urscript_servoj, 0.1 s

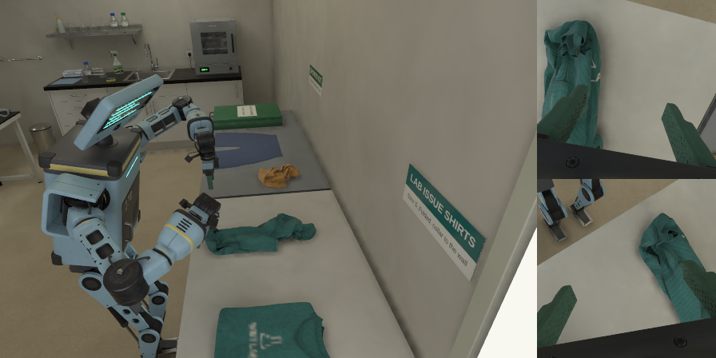R joints 81 56 -62 114 110 -84 74, 381 -182 263, -19 51 -84, 35 83 43, 110. L joints 125 42 -109 119 -78 78 -106, 391 168 265, 0 -1 -100, -1 100 -1, 78. Torso joints 494. Base. Camera 554 -1188 1042, 6 86 -50, 100 -9 -3
servoj([1.4201, 0.9823, -1.0879, 1.9950, 1.9136, -1.4665, 1.2898]) # right
rq_move(0) # right
servoj([2.1793, 0.7289, -1.8973, 2.0779, -1.3580, 1.3674, -1.8537]) # left
rq_move(75) # left
set_torso([0.494])
set_base([0.000, 0.000, 0.0000])

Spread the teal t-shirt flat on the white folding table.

servoj([1.5562, 0.8709, -1.2234, 1.9961, 1.8638, -1.4825, 1.3362]) # right
servoj([2.1814, 0.7299, -1.8960, 2.0796, -1.3575, 1.3677, -1.8528]) # left
set_base([0.000, 0.000, -0.0002])
